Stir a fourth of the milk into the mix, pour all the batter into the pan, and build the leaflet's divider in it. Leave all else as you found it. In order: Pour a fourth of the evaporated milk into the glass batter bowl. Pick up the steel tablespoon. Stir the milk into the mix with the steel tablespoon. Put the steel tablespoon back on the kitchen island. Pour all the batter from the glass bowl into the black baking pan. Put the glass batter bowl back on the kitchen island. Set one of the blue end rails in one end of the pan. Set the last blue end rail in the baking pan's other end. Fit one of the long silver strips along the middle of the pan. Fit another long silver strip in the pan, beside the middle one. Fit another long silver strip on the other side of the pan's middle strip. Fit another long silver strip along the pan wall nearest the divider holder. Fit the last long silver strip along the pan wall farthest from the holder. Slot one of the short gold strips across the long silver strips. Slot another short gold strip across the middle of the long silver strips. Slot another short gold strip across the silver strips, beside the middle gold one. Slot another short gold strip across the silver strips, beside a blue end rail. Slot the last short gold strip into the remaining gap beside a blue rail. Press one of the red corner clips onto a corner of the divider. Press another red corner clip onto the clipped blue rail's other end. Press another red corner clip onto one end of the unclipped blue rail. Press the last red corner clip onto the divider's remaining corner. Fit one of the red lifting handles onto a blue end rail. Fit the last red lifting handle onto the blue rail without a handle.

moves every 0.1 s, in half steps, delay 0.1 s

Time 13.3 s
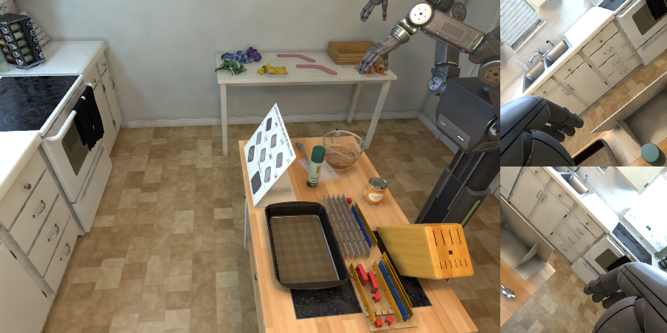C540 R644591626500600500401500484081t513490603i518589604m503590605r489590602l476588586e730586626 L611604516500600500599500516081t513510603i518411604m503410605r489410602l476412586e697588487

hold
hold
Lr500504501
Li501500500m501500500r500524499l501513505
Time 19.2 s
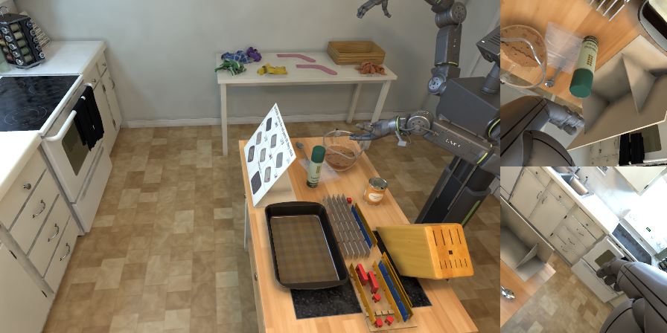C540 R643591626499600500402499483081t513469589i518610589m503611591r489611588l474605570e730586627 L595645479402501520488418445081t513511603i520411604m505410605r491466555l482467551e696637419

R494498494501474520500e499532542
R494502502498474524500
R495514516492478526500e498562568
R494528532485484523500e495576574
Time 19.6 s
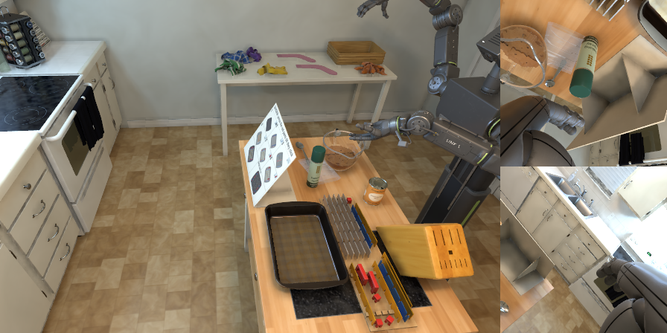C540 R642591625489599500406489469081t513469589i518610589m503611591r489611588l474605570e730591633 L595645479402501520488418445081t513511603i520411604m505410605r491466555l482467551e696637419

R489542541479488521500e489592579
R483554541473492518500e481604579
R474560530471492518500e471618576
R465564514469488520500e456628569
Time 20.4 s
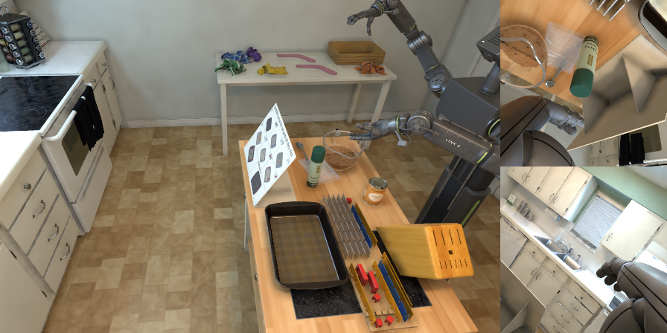C540 R631608631465588467419454464081t513469589i518610589m503611591r489611588l474605570e720629657 L595645479402501521488418445081t513511603i520411604m505410605r491466555l482467551e696637419

R414576366454476495500e363634477
R401610319450476461500e347614450
R404628269456476437500e340590426
R427624225471474426500e342556406
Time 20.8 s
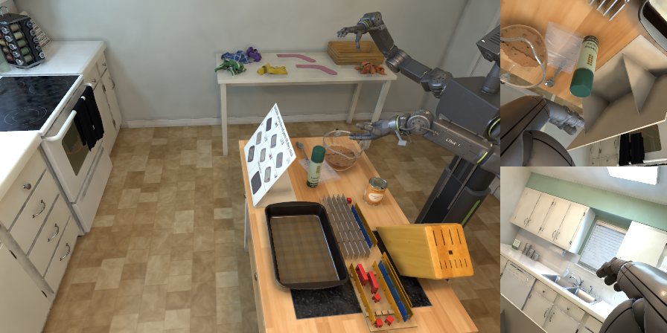C540 R617620610472576441423445467081t513469589i518610589m503611591r489611588l474605570e699652655 L595645479402501520488418445081t513511603i520411604m505410605r491466555l482467551e696636419

R465608193487474427500e347524388
R508594180502476434500e358496375
R548586182518478443500e369472359
R581584199531482454500e385450350
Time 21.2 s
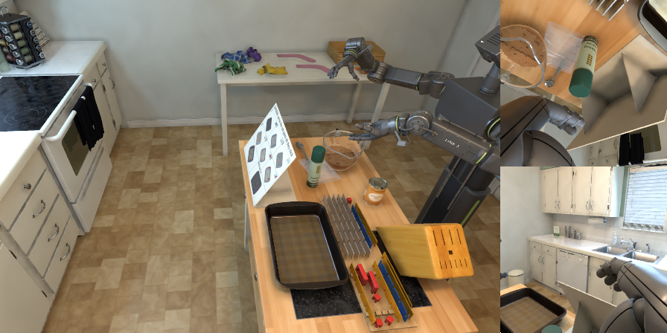C540 R609640560514571431412478459081t513469589i518610589m503611591r489611588l474605570e672659637 L594645479402501520488418445081t513511603i520411604m505410605r491466555l482467551e696637419

R603586228542488467500e405432350
R615594267549496481500e429418351
R616602309553502493500e451410355
R608608353552508505500e471406358 L504498502
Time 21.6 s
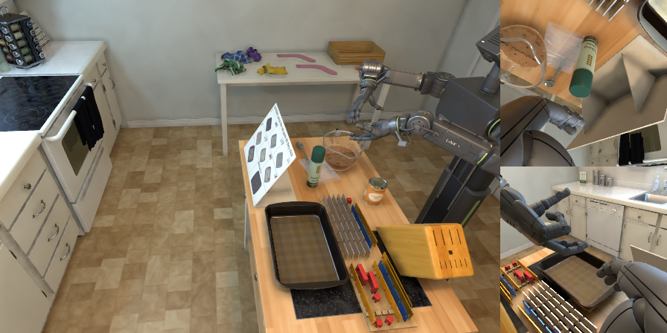C540 R625655512538578450414509449081t513469589i518610589m503611591r489611588l474605570e654648611 L595645479402501520488418445081t513511603i520411604m505410605r491466555l482467551e696636419

R593610392551512515500e488408367
R571606428547514521500e504410378
R551600459542514527500e515418391
R529586484536516530500e522428405
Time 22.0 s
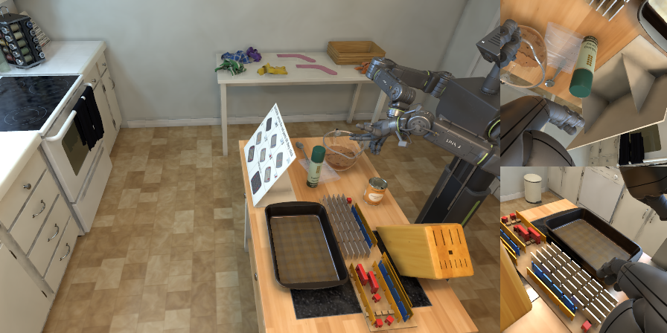C540 R641674490531592475411519458081t513469589i518610589m503611591r489611588l474605570e651633587 L595645478402501520488418444081t513511603i520411604m505410605r491466555l482467551e696636419

R514574499532514532500e528436414
R501558508526514530500e529446426
R495544514520512527500e528456438
R491532515517510523500e523468453
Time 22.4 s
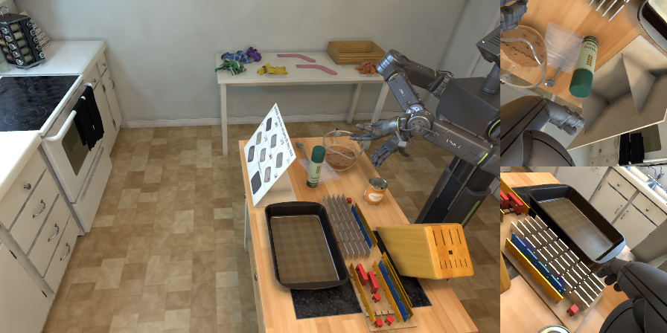C540 R644689488513599492406510468081t513469589i518610589m503611591r489611588l474605570e655621572 L595645479402501520488418444081t513511603i520411604m505410605r491466555l482467551e696636419

R491522515511506519500e518478465
R493512512507504512500e511486479
hold
hold
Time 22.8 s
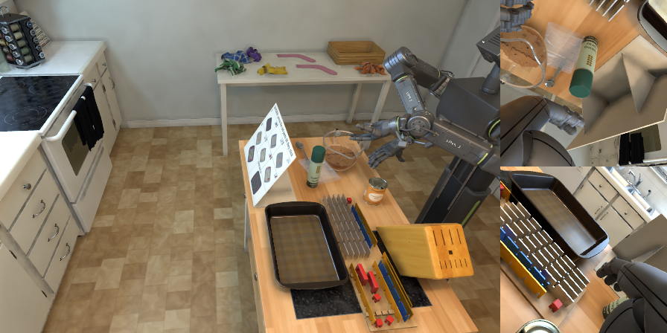C540 R642694490501600499404501473081t513469589i518610589m503611591r489611588l474605570e659616565 L595645478402501520488418444081t513511603i520411604m505410605r491466555l482467551e696636419

hold
hold
hold
R504498504
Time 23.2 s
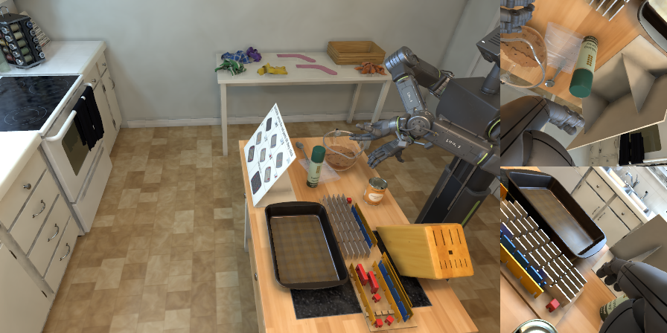C540 R642694490500600500404500474081t513469589i518610589m503611591r489611588l474605570e659616565 L595645479402501520488418444081t513511603i520411604m505410605r491466555l482467551e696636419

R506498504
hold
hold
hold
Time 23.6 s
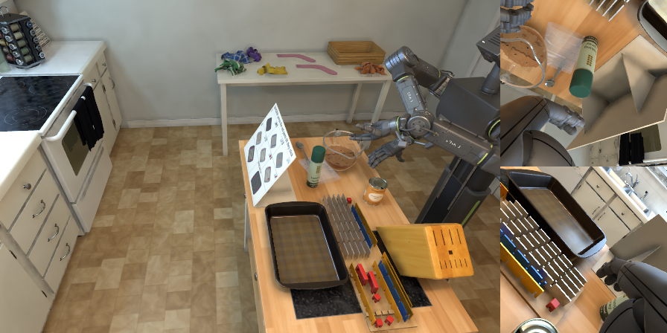C540 R642694491500600500404500474081t513469589i518610589m503611591r489611588l474605570e659615565 L595645479402501520488418444081t513511603i520411604m505410605r491466555l482467551e696636419

R502522504t500502502i500498502m500497502r500497502l501499502
R500548504500498500500t500507507i500493507m500492507r500492506l502494507
R500566504t500512509i500489509m500488509r500488509l502491510e476558494
R500572504500496500500i500489508m500489508l502494507e474566496
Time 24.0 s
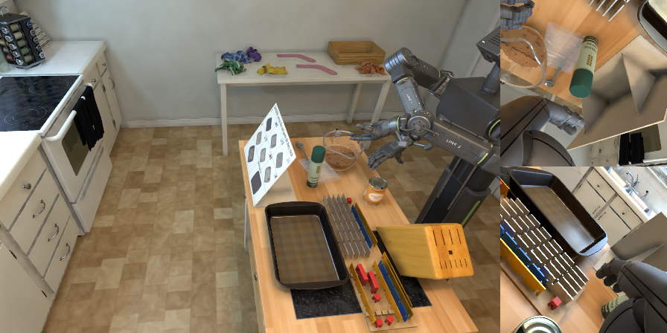C540 R642697491500600500404500473081t513471591i518608591m503609593r489608590l475604572e658617564 L595645479402501520488418444081t513511603i520411604m505410605r491466555l482467551e696636419

R500572504t500507504i500494504m500494504r500495504l501495504
R500570504t500501502i500498501m500499500r500497502
R502564502t500506503i500492503m500496501r500499501e486556493
R502556502t500496497i500499501m500499501e484564503
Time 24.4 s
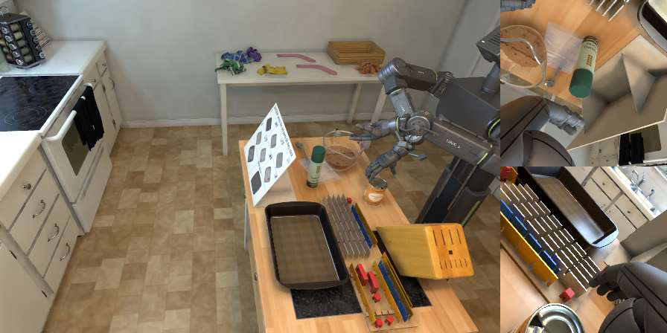C540 R642710491500600500404500472081t513481599i518598599m503599600r489599597l477594581e655628563 L595645479402501520488418444081t513511603i520411604m505410605r491466555l482467551e696636419

R502552502t500499499
R502546504t500507502i500499500m500499500
R502532504t501524507i500489503m500494501
Rt500501500i500501500m500501500
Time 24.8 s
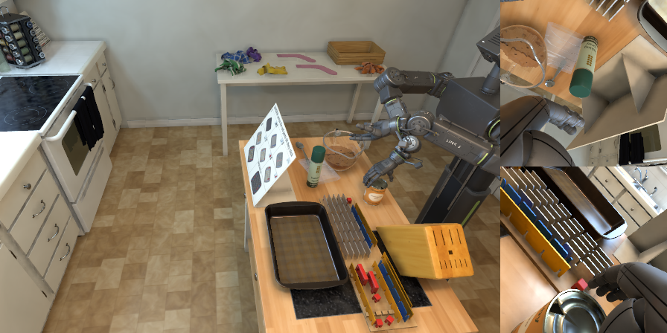C540 R642719491500600500404500472081t513482599i518596600m503597601r490598598l477593582e652637563 L595645479402501520488418444081t513511603i520411604m505410605r491466555l482467551e696636419

R502504502500498500500t500493498m500502500l499503498
Rt500490498i500506499m500501501r500496502l499494504
Rt500499501i500496503m500496503r500494503l499492506
Rt500505503i500493504m500495503r500494503l500492505
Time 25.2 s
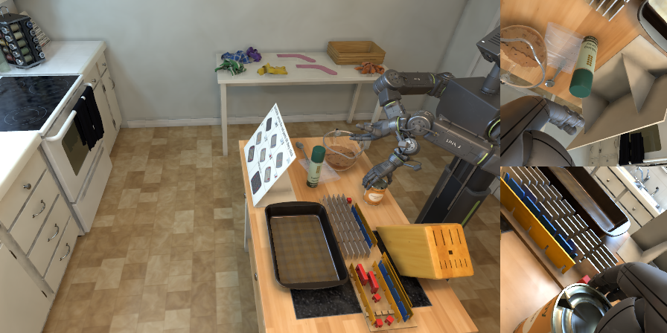C540 R642721491500600500404500471081t513484601i518596600m503597601r490598598l477593582e652639563 L595645478402501520488418444081t513511603i520411604m505410605r491466555l482467551e696636419

Rt500506503i500492504m500495503r500495503
Rt500506503i500493503m500494502r500495502l500496502
Rt500506502i500498501m500495501r500495501l500495502
Rm500495500r500495500l500495502
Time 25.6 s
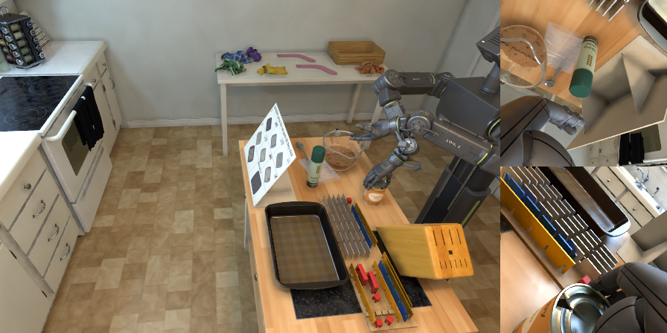C540 R641721491500600500404500471081t513490603i518590604m503591605r490591602l477582589e652639563 L595645479402501520488418444081t513511603i520411604m505410605r491466555l482467551e696636419

Rt500501500i500501500m500495500r500495500l500495502
Rm500495500r500495500l499495501
Rm500494500r500495500l499495500
Rm500495500r500495500
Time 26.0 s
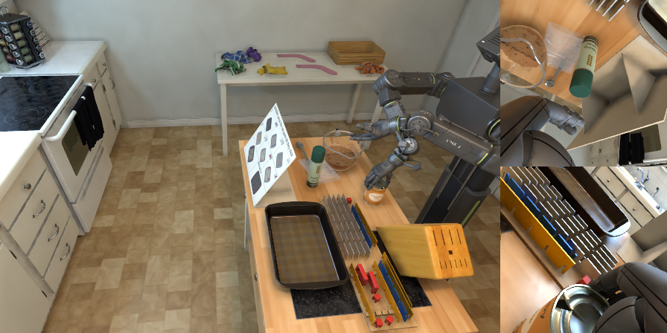C540 R642721491500600500404500471081t513493604i518590604m503584605r490584602l477574592e652639563 L595645479402501520488418444081t513511603i520411604m505410605r491466555l482467551e696636419

Rm500495500r500495500l500499499
Rt500512502i500495501m500498500r500499500l500511497
Rt500531502i499486504m500493501
Rt502547497i499478504m500489500
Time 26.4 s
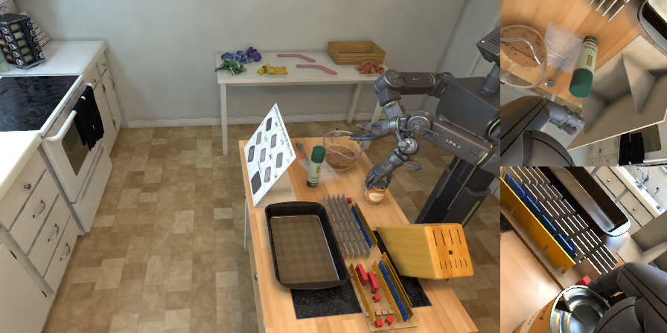C540 R642721491500600500404500471078t513493604i518588605m503580605r490579602l477572592e652639563 L595645479402501520488418444081t513511603i520411604m505410605r491466555l482467551e696636419

Rt502547494i499476503m500487499
Rt503546492i499475503m500485498r500499500l500499500
Ri499475503
hold
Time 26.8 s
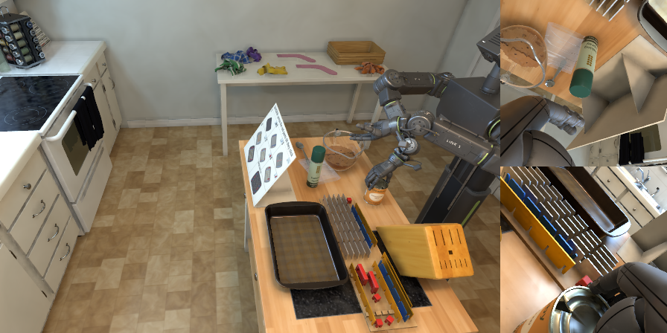C540 R642721491500600500404501471070t513500605i518585605m503579605r490580602l477580590e652639563 L595645478402501520488418444081t513511603i520411604m505410605r491466555l482467551e696636419

hold
R502484504
R502464504498502502500
R502428502e505454514
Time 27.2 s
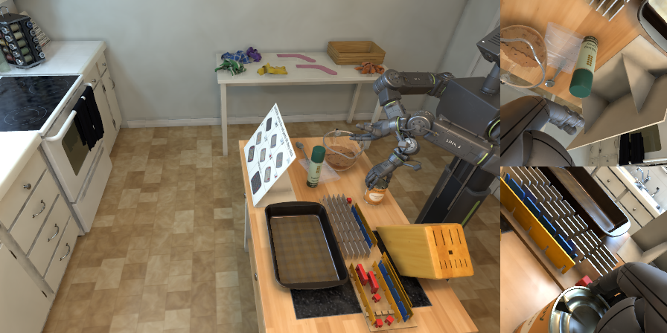C540 R642721491500600500404501471070t513499605i519585606m503579605r490579602l477579590e652639563 L595645478402501520488418444081t513511603i520411604m505410605r491466555l482467551e696636419

R504406502e509440517
R506420502
R506454502
hold
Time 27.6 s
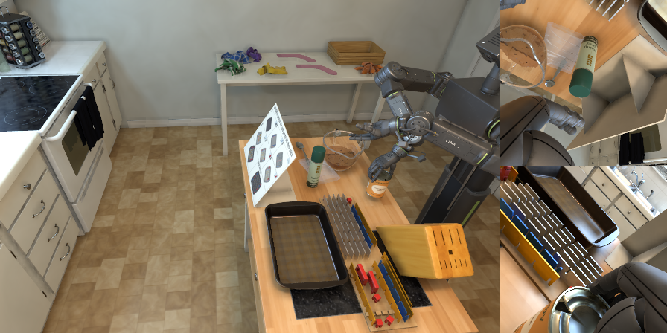C540 R642708491499600499404499472070t513499605i519585606m503579605r490579602l477579590e653630565 L595645479402501521488418444081t513511603i520411604m505410605r491466555l482467551e696636419

R500494502
hold
hold
R502450502
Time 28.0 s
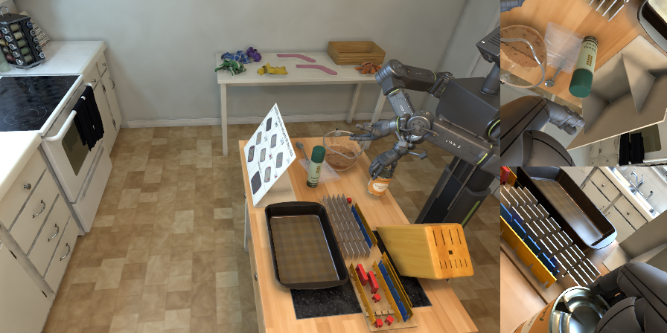C540 R642707491500600499404500472070t513499605i519585606m503579605r490579602l477579590e653629566 L595645478402501520488418444081t513511603i520411604m505410605r491466555l482467551e696637419

R502404502500498500500
R497368508500496500500t504546492i497476503m502486499e518430533
R493366518502492500500e519430545
R477386547504482500500e513446575
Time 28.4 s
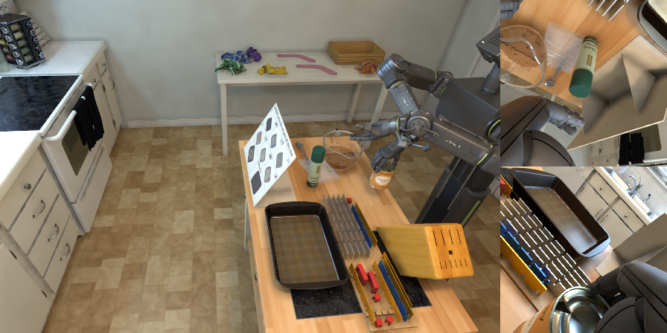C540 R641694491500600500404499471070t513500605i518585606m503579605r490579602l477579590e655623569 L595645478402501520488418444081t513511603i520411604m505410605r491466555l482467551e696636419

R461416578504470502500e507470607
R445452605504460504500e504494632
R438480618506456504500e505514643
R436494624506454506500e511526639
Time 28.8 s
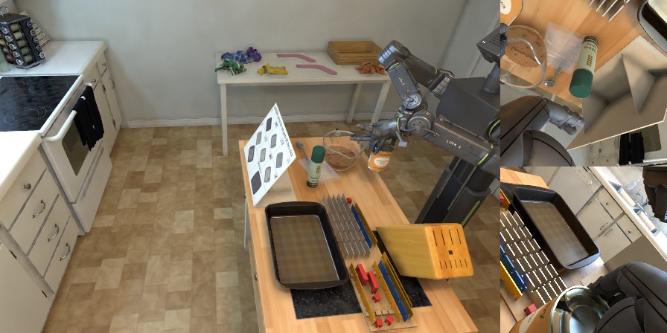C540 R635679502498600501410499457069t514500605i517584606m504579606r490579602l477579590e657616586 L595645478402501521488418444081t513511603i520411604m505410605r491466555l482467551e696636419

R436500622506454506500e520534634
R436500620506454506500e528534624
R436502622506454504500
R436502622506454504500t501545492i499477502
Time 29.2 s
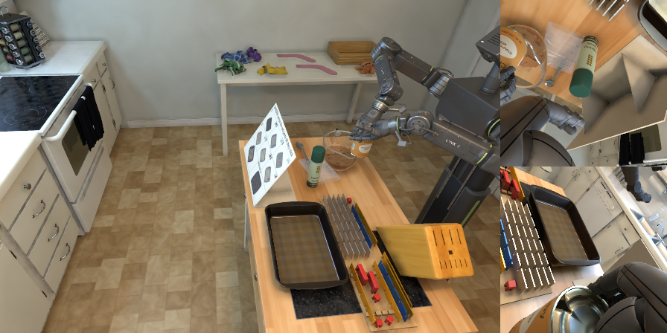C540 R624679523494600504425498434069t514500605i517584606m504579606r490579602l477579590e660620610 L595645479402501520488418445081t513511603i520411604m505410605r491466555l482467551e696636419

R436502622506454506500
R436502622508452506500
R438502616507454508500
R452502593509464515500e520530537
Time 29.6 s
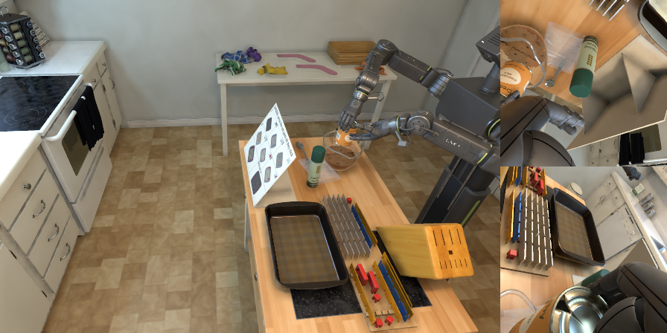C540 R612679544491599505446499416070t514499605i518585606m504579606r490579602l477579590e666629626 L595645479402501521488418445081t513511603i520411604m505410605r491466555l482467551e696636419

R470504562511474521500e515514523
R488504531512486525500
R497504512512494525500
R504506502512498525500
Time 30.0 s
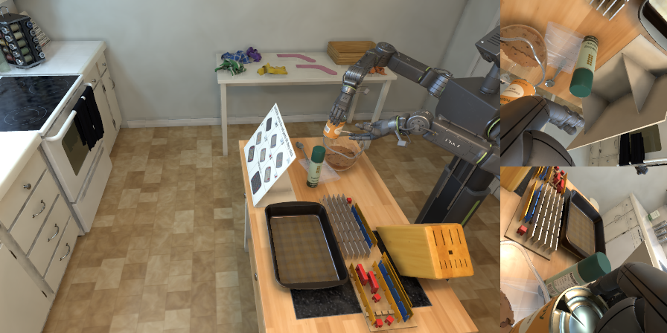C540 R605681557480598508462499407070t514499605i518585606m504579606r490579602l477579590e669633632 L595645479402501521488418445081t513511603i520411604m505410605r491466555l482467551e696637419

R504506498510500525500
R504502498507500518500
Rt500546492
hold
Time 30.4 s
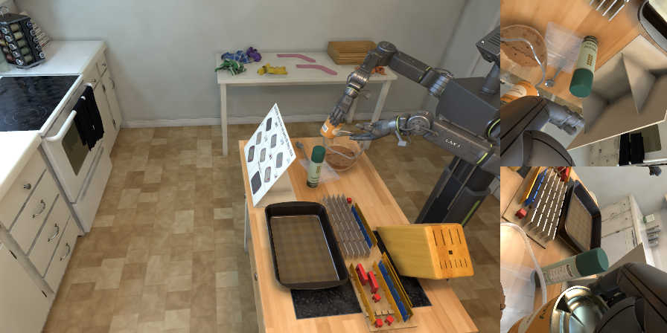C540 R604682557466593513463500407070t514499605i518585606m504579606r490579602l477579590e670632633 L595645479402501520488418445081t513511603i520411604m505410605r491466555l482467551e696637419

hold
hold
hold
hold
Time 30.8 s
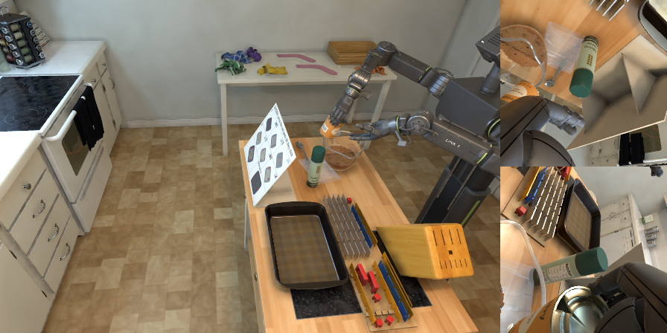C540 R604682557465593514463500407070t513499605i518585606m504579606r490579602l477579590e670632633 L595645479402501520488418445081t513511603i520411604m505410605r491466555l482467551e696637419

R504496498
hold
hold
R506500498504500506500
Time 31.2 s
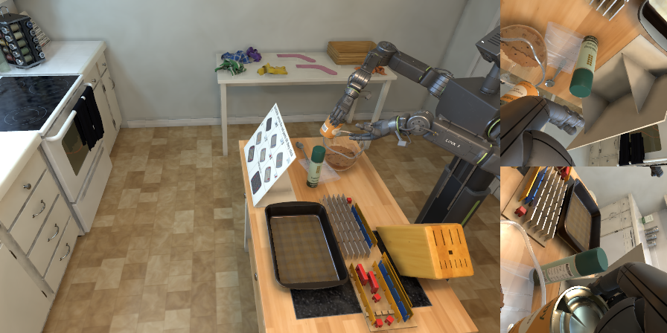C540 R604682557465593514463500407070t513499605i518585606m504579606r490579602l477579590e670632633 L595645479402501520488418445081t513511603i520411604m505410605r491466555l482467551e696637419

R506502498505500512500
R508504499507500516500
R506504498507500516500
R508506499507498516500
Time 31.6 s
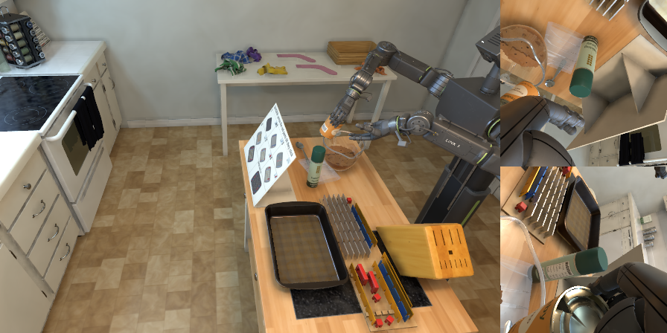C540 R604682557460590516463500407070t513499605i518585606m504579606r490579602l477579590e671632633 L595645479402501520488418445081t513511603i520411604m505410605r491466555l482467551e696637419

R508504499505498514500
R506502498503500512500
R504500498502500506500
R504498498
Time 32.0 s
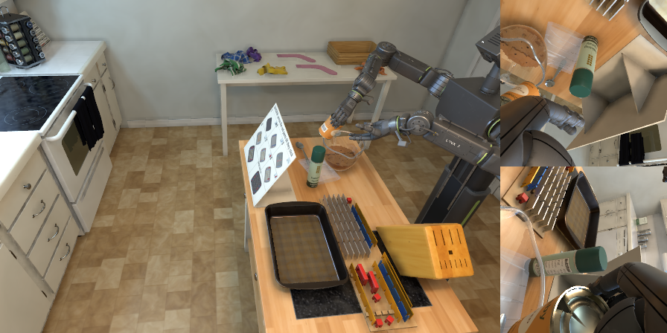C540 R605684557453586519463500407070t513499605i518585606m504579606r490579602l477579590e671633634 L595645479402501520488418445081t513511603i520411604m505410605r491466555l482467551e696637419

hold
hold
R516496495502500504500t502546492i499477502m500486498
R529498492503500508500
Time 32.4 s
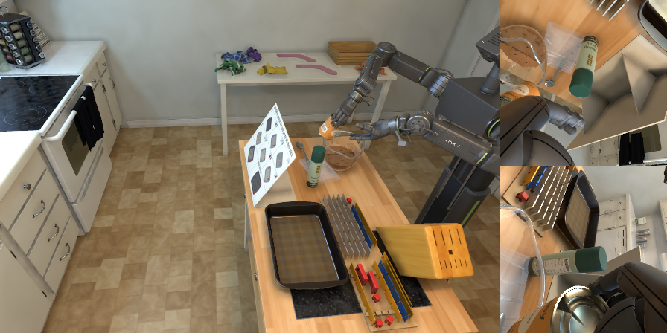C540 R605684557452586519463500407070t513499605i518585606m504579606r490579602l477579590e671633634 L595645479402501520488418445081t513511603i520411604m505410605r491466555l482467551e696637419

R539498486505500512500
R539498486505502512500
R529498490
hold
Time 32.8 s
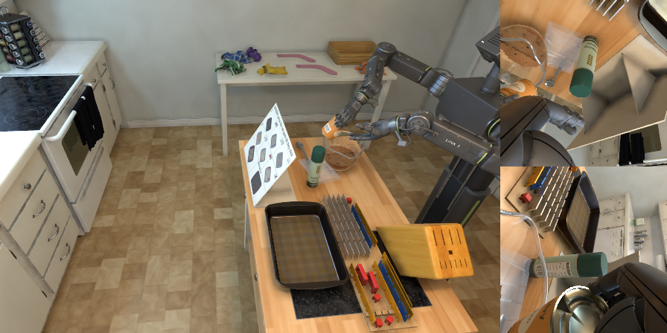C540 R610684555448583521463500407070t513499605i518585606m504579606r490579602l477579590e671634635 L595645479402501520488418445081t513511603i520411604m505410605r491466555l482467551e696637419

hold
hold
hold
hold
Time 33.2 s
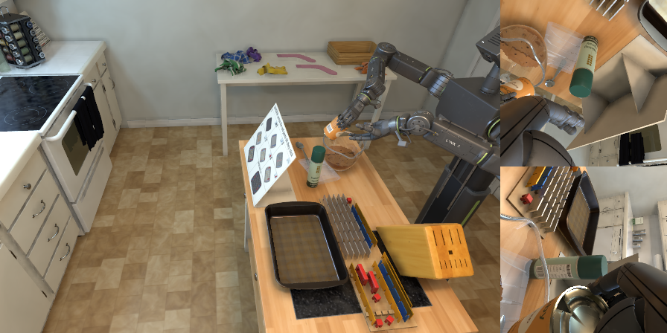C540 R611684554447582522463500407070t513499605i518585606m504579606r490579602l477579590e671634635 L595645479402501520488418445081t513511603i520411604m505410605r491466555l482467551e696637419

R504498500502498506500e498496496
R506498500503498510500
hold
R504498500502500506500
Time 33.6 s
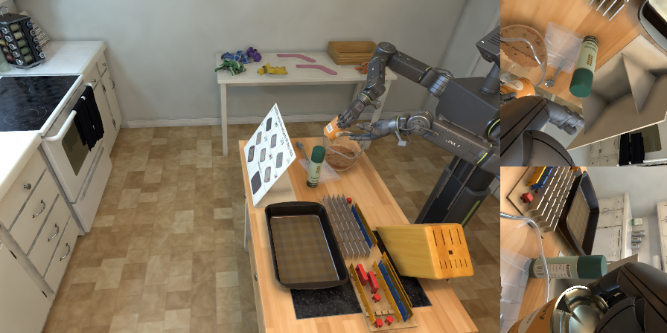C540 R611684555445580522463500407070t513499605i518585606m504579606r490579602l477579590e671634635 L595645479402501520488418445081t513511603i520411604m505410605r491466555l482467551e696636419

hold
hold
hold
R506498498504500506500
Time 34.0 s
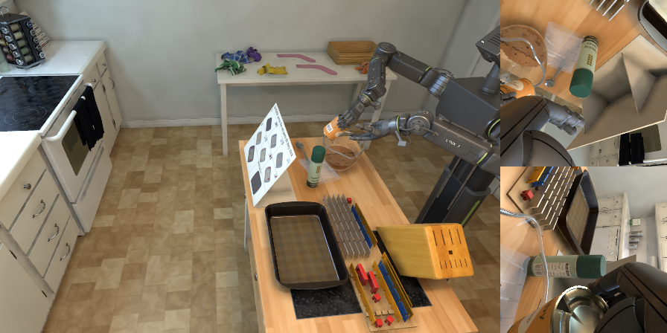C540 R611684555443579522463500407070t513499605i518585606m504579606r490579602l477579590e671634635 L595645479402501520488418445081t513511603i520411604m505410605r491466555l482467551e696636419

R506498496505500510500
R506496496505500510500
R504496498
hold
